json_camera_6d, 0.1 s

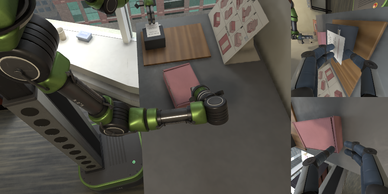R 213 22 975, 1 20 98, 28 94 -19, 23, tips 0 -20 146, 12 20 146, -12 19 146. L 37 -437 1345, 15 99 -5, 4 5 100, 26, tips 0 22 145, 12 -21 146, -12 -21 146. Base. Camera 1789, -11 -53 -84
{"right": {"position": [0.213, 0.022, 0.975], "rotation": [0.960, -0.278, 0.048, 0.282, 0.940, -0.193], "gripper": 0.023, "thumb": [0.000, -0.020, 0.146], "index": [0.012, 0.020, 0.146], "middle": [-0.012, 0.019, 0.146]}, "left": {"position": [0.037, -0.437, 1.345], "rotation": [-0.987, 0.157, 0.036, 0.044, 0.046, 0.998], "gripper": 0.026, "thumb": [0.000, 0.022, 0.145], "index": [0.012, -0.021, 0.146], "middle": [-0.012, -0.021, 0.146]}, "base": [0.000, 0.000, 0.000]}

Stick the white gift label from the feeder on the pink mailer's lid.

{"right": {"position": [0.213, 0.021, 0.975], "rotation": [0.959, -0.278, 0.047, 0.282, 0.940, -0.193], "gripper": 0.022, "thumb": [0.000, -0.020, 0.145], "index": [0.012, 0.020, 0.146], "middle": [-0.012, 0.019, 0.146]}, "left": {"position": [0.037, -0.436, 1.344], "rotation": [-0.987, 0.157, 0.036, 0.044, 0.048, 0.998], "gripper": 0.026, "thumb": [0.000, 0.022, 0.145], "index": [0.012, -0.021, 0.146], "middle": [-0.012, -0.021, 0.147]}, "base": [0.000, 0.000, 0.000]}
